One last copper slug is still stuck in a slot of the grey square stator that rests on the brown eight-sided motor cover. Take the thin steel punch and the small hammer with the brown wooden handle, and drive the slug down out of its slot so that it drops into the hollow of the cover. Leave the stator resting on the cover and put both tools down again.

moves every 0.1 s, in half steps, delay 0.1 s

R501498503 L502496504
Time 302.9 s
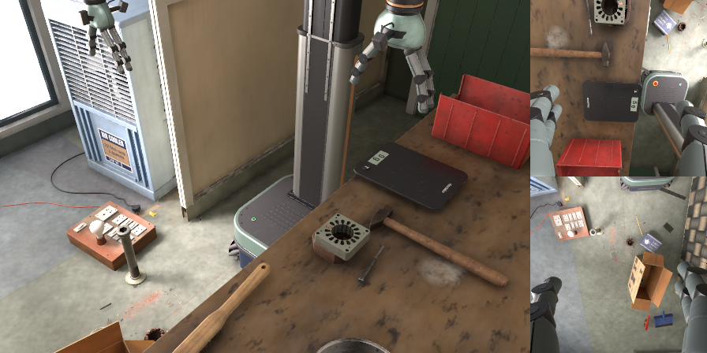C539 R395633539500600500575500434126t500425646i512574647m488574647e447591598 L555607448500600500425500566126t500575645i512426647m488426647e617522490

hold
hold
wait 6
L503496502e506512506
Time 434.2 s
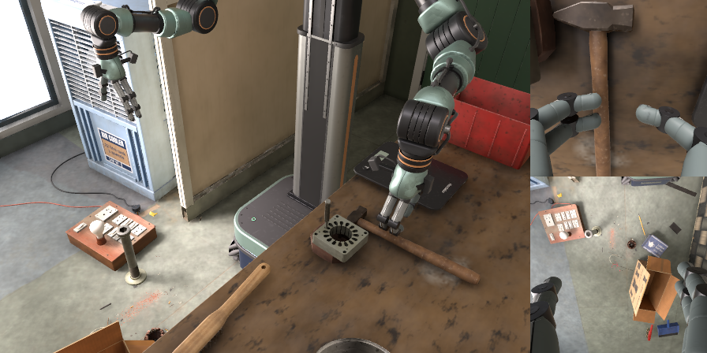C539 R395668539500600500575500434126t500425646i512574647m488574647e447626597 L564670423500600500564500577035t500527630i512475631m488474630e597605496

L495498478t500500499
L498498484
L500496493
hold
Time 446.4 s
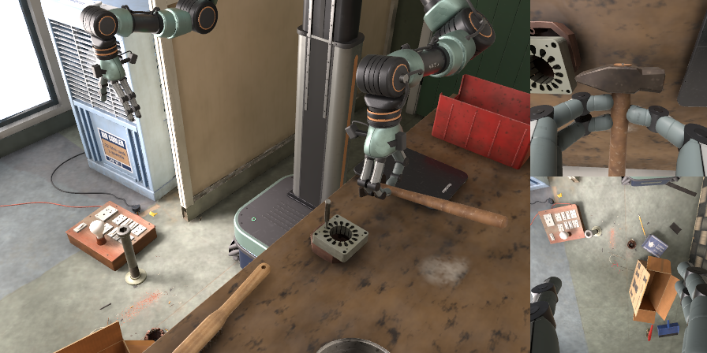C539 R395668539500600500575500434126t500425646i512574647m488574647e447626598 L556651429515596476575504566011t500516629i512487630m488488630e603604499

L484446495470520483500
L483450496470518483500
L480448494470518483500
L478448493471518486500
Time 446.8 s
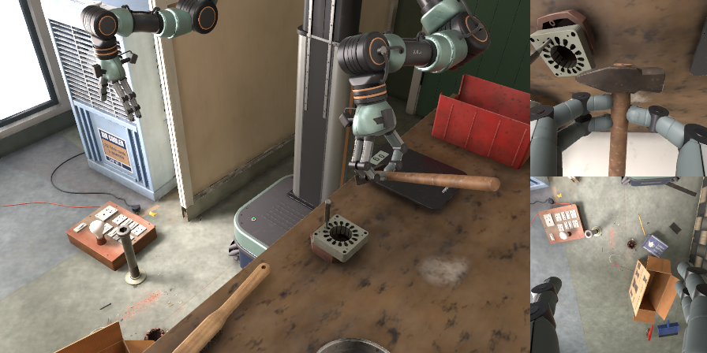C539 R395668539500600500575500434126t500425646i512574647m488574647e447626598 L552641427522587455584507554011t500516629i512487630m488488630e601607501

L477448492468518487500
L475450491468518487500
L472452489470518488500
L470454488469520489500
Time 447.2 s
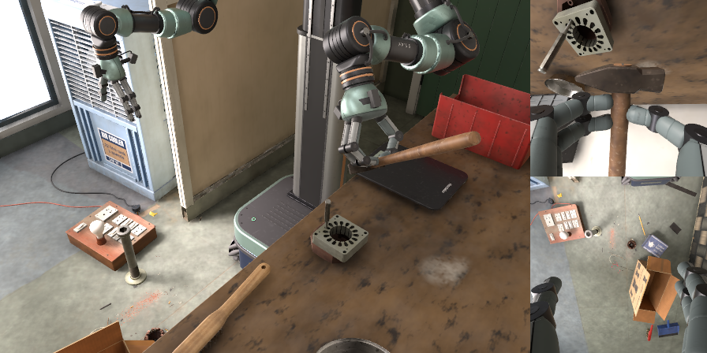C539 R395668539500600500575500434126t500425646i512574647m488574647e447626597 L548632424522574437590509543011t500516629i512487630m488488630e599611503

L468458484467520488500
L468460479467518488500
L466464476469516489500
L465468470468516487500
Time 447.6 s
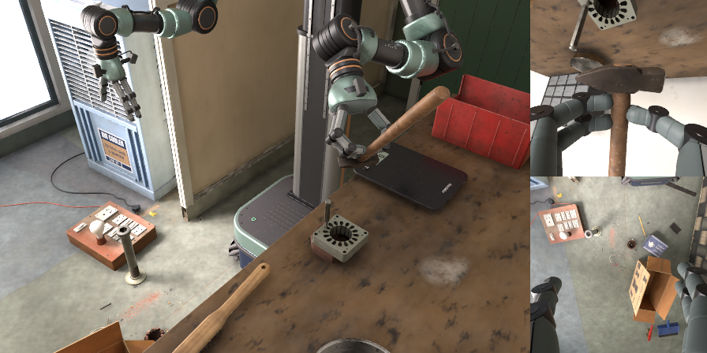C539 R395668539500600500575500434126t500425646i512574647m488574647e447626597 L541624419518557420595510528011t500516629i512487630m488488630e594617507

L464476467468516484500i500514491
L462484466469516482500
L461492465470516481500
L458500466472516480500
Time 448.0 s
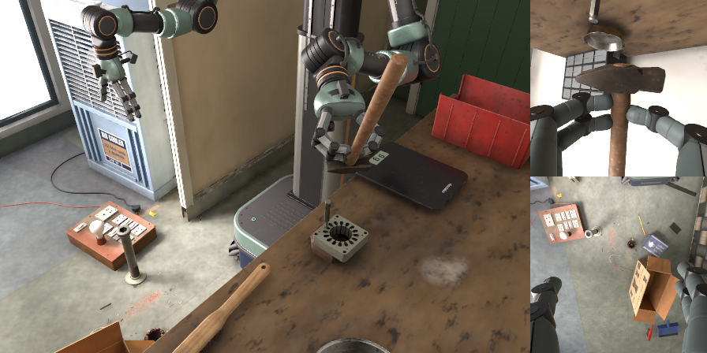C539 R395668539500600500575500434126t500425646i512574647m488574647e447626597 L532620410513533407599502515011t500516629i512487630m488488630e582626514

L457506470477516480500
L461512480483514482500
L475520494490508489500
L494526506
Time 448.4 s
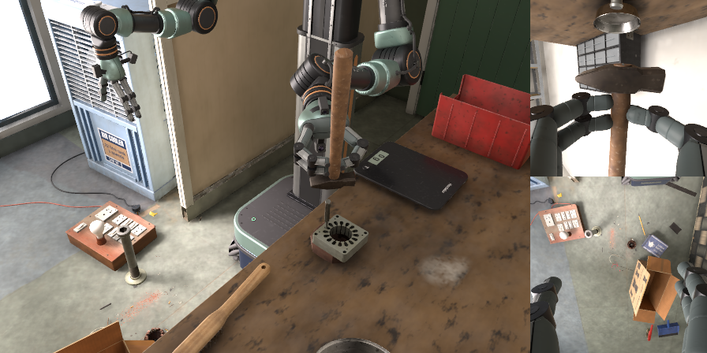C539 R395668539500600500575500434126t500425646i512574647m488574647e447626598 L525623405508520402599491506011t500516629i512487630m488488630e575629518

L505528510
L505526510
L502520508
L501512506
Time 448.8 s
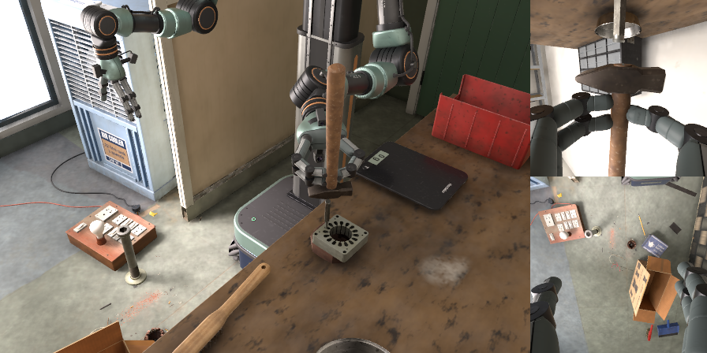C539 R395668539500600500575500434126t500425646i512574647m488574647e447626598 L525628406508520402599491506011t500516629i512487630m488488630e575630521

L502506504
hold
hold
hold
L498418489
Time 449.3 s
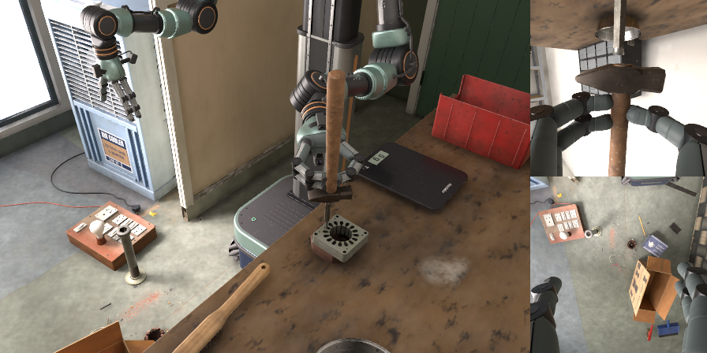C539 R395668539500600500575500434126t500425646i512574647m488574647e447626598 L525630406508520402599491506011t500516629i512487630m488488630e575630521

L495352478
L495370482
L500466500
L512612526
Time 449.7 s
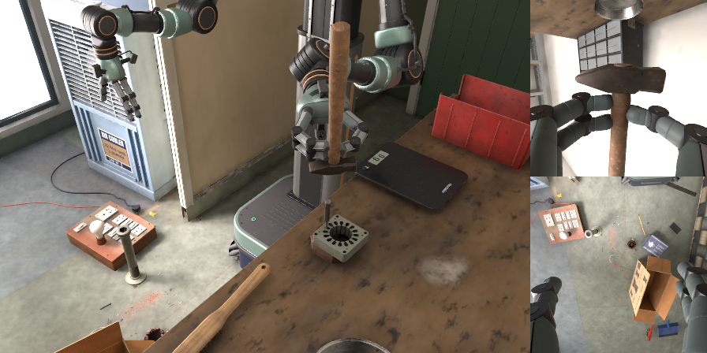C539 R395668539500600500575500434126t500425646i512574647m488574647e447626598 L525610403508520402599491506011t500516629i512487630m488488630e575626512

L517690544498500499500
L507560519
L487356475
L484330469
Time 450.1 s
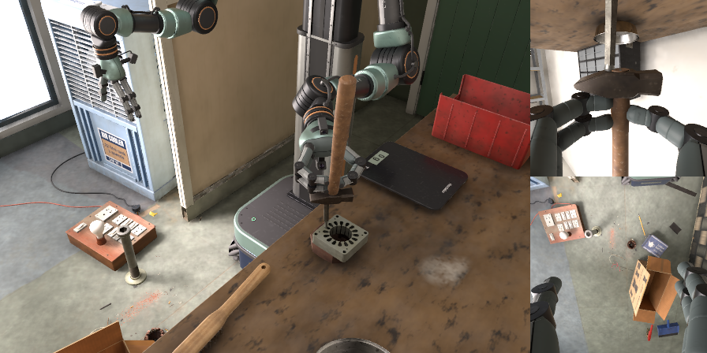C539 R395668539500600500575500434126t500425646i512574647m488574647e447626598 L526625407508519402599491506011t500516629i512487630m488488630e576628516

L494444491
L510608525
L519686545
L509554520
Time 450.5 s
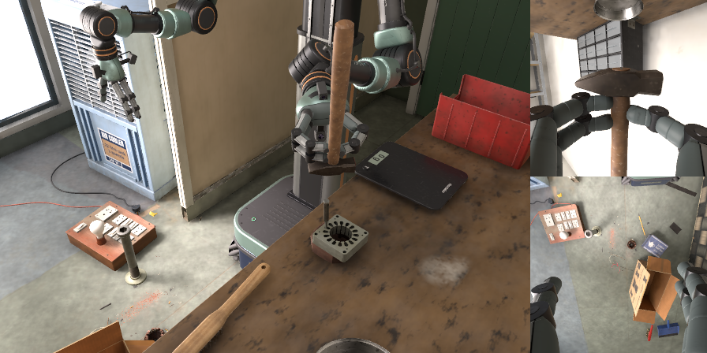C539 R395668539500600500575500434126t500425646i512574647m488574647e447626598 L526625406508520402599491506011t500516629i512487630m488488630e576630521

L489362476
L487366472i500515490m500512494
L497496501
L507570519
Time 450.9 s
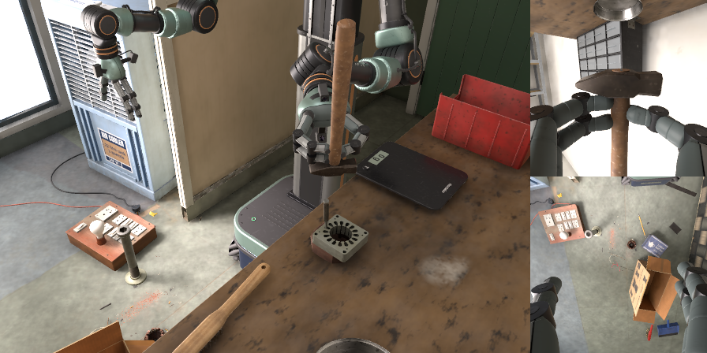C539 R395668539500600500575500434126t500425646i512574647m488574647e447626597 L525615404508520402599491506011t500516629i512487630m488488630e575628515

L509566523
L507550519
L504534512
L500518507
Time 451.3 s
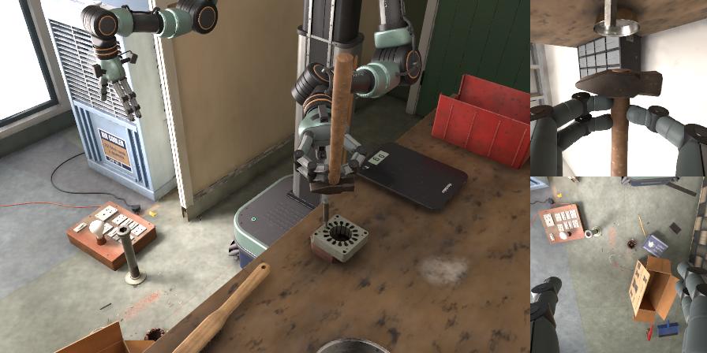C539 R395668539500600500575500434126t500425646i512574647m488574647e447626598 L526628407508520402599491506011t500516629i512487630m488488630e576630521

hold
hold
hold
hold
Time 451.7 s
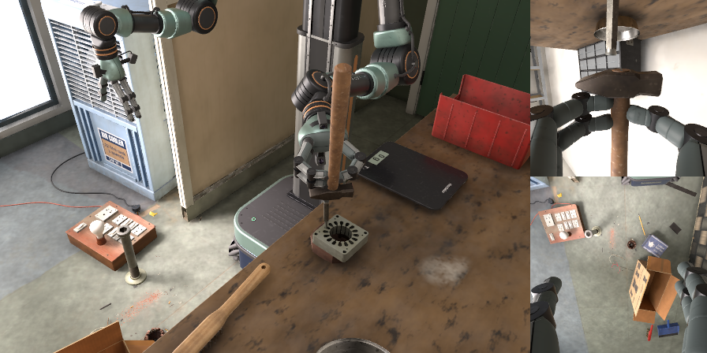C539 R395668539500600500575500434126t500425646i512574647m488574647e447626598 L526630407508520402599491506011t500516629i512487630m488488630e576630522

hold
L498502506
L498510511
L498512511
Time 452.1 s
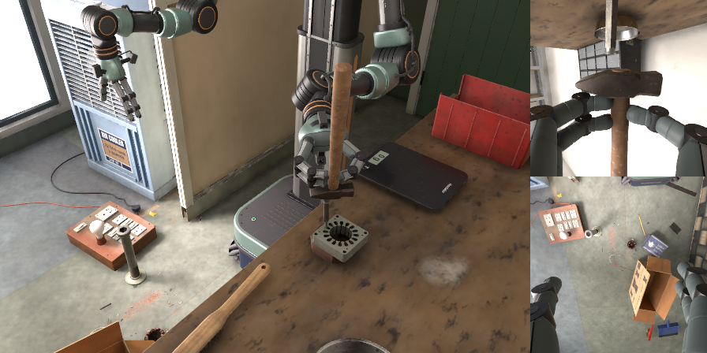C539 R395668539500600500575500434126t500425646i512574647m488574647e447626598 L526630408508520402599491506011t500516629i512487630m488488630e576631523

L500510507
L501508506
L503506507
L503500509497500498500
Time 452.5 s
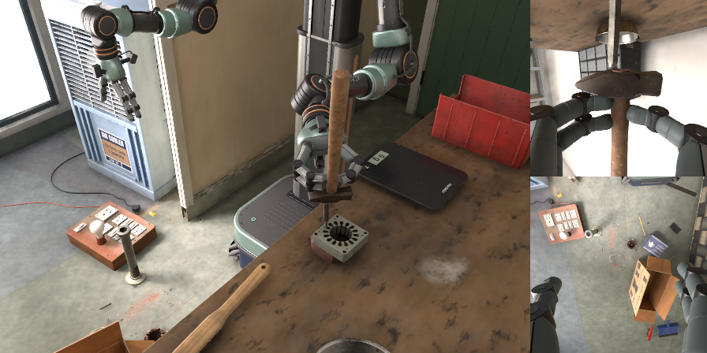C539 R395668539500600500575500434126t500425646i512574647m488574647e447626598 L526633409508520402599491506011t500516629i512487630m488488630e576631524

L504500512494500498500
L505500515490502501500
L506502516491502503500
L510502518490500505500
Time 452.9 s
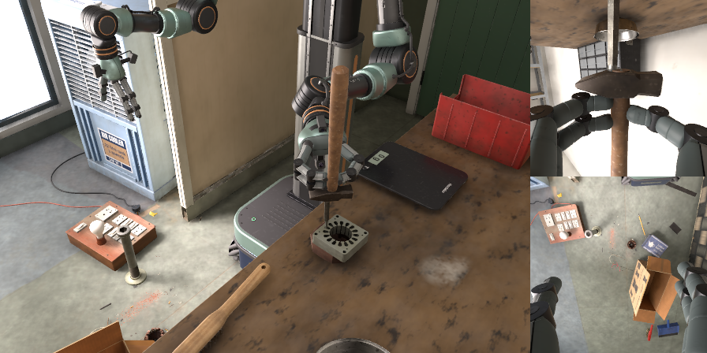C539 R395668539500600500575500434126t500425646i512574647m488574647e447626598 L526633410507516401599491506011t500516629i512487630m488488630e577632526

L510502518487500506500
L510504518486500507500
L510504518487500506500
L509504515490500505500
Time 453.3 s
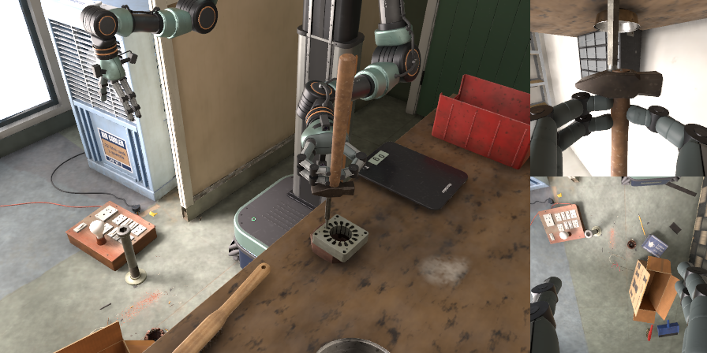C539 R395668539500600500575500434126t500425646i512574647m488574647e447626597 L528632414506506400600497506011t500516629i512487630m488488630e579633531

L509504513492500505500
L506504509495500504500
L505502508496500502500
hold
